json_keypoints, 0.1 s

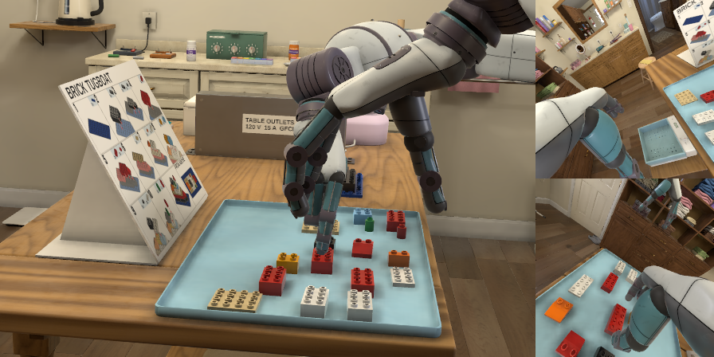R 697 166 58, 0 2 -100, -16 99 2, 46, tips 21 13 153, 22 104 154, 9 54 92. L 582 542 215, 0 0 -100, -94 -33 0, 119, tips 22 14 152, 30 -130 154, 6 -130 154. Base. Camera 458 1436 438, 24 -94 -23, -97 -26 4
{"right": {"points": [697.0, 164.0, 177.7, 702.3, 133.3, 57.2, 691.6, 198.4, 58.3], "thumb": [21.1, 12.5, 152.8], "index": [21.5, 103.6, 154.1], "middle": [8.8, 54.3, 92.3]}, "left": {"points": [582.4, 542.5, 335.3, 516.4, 519.3, 215.5, 647.6, 565.1, 215.1], "thumb": [21.5, 13.6, 151.9], "index": [29.9, -129.6, 153.6], "middle": [5.8, -130.1, 154.5]}, "base": [0.0, 0.0, 0.000]}

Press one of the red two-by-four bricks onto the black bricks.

{"right": {"points": [697.5, 164.0, 177.0, 702.4, 133.0, 56.5, 691.7, 198.4, 57.5], "thumb": [21.0, 12.3, 152.8], "index": [21.5, 103.8, 154.1], "middle": [8.8, 54.0, 91.8]}, "left": {"points": [582.1, 542.5, 334.8, 516.2, 519.3, 215.1, 647.4, 565.1, 214.6]}, "base": [0.0, 0.1, 0.000]}
